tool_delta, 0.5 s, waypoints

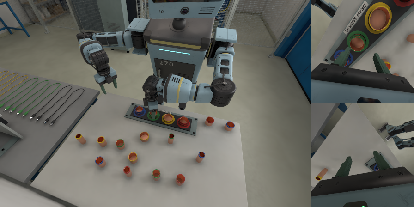R -276 579 622, 0 100 1, 73 -1 68, 65. L -21 648 499, -1 100 0, 20 0 -98, 69. Base. Camera 727, 0 75 66, 100 0 0

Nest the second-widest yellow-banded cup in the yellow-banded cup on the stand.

R500500500 L432618511500500500500 B500500500
